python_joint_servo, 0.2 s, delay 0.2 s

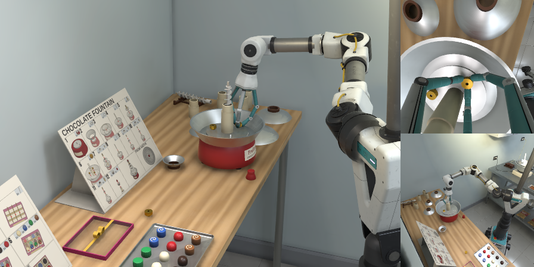R joints 62 126 -68 91 -66 75 22, 256 -698 125, 16 0 -99, -56 83 -9, 19, tips 0 -15 197, 14 6 198, -14 10 198. Torso joints 272. Base. Camera 830 1404 1078, -18 -89 -42, -98 20 0
arm.servo_j([1.076, 2.197, -1.187, 1.583, -1.147, 1.317, 0.390])
arm.gripper.move(0.019)
arm.move_thumb(0.000, -0.015, 0.197)
arm.move_index(0.014, 0.006, 0.198)
arm.move_middle(-0.014, 0.010, 0.198)
torso.move(0.272)
base.move(0.000, 0.000, 0.000)

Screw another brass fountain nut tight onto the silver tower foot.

arm.servo_j([1.117, 2.158, -1.194, 1.522, -1.137, 1.389, 0.056])
arm.gripper.move(0.021)
arm.move_thumb(0.000, -0.016, 0.197)
arm.move_index(0.015, 0.006, 0.198)
arm.move_middle(-0.015, 0.011, 0.199)
base.move(0.000, 0.000, -0.001)
